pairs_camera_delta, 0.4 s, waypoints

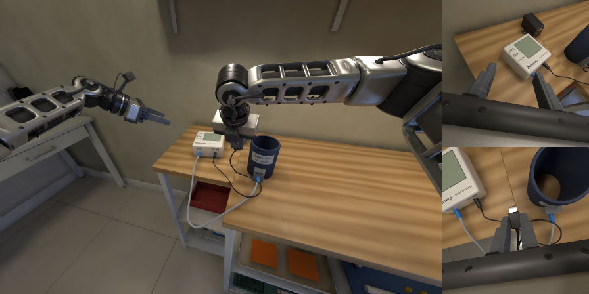R 51 -7 457, 14 52 84, 95 18 -27, 16. L -208 -105 533, 69 19 70, 55 48 -68, 60. Base. Head -12 35. Camera 399, 0 -81 -58

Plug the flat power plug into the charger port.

R: position x=+19 y=-53 z=+130 rotation rx=+0.5 ry=-3.2 rz=-1.7 grip=-16 | L: position x=+0 y=+0 z=+0 | base forward=+0 left=+0 turn_left=+0.0
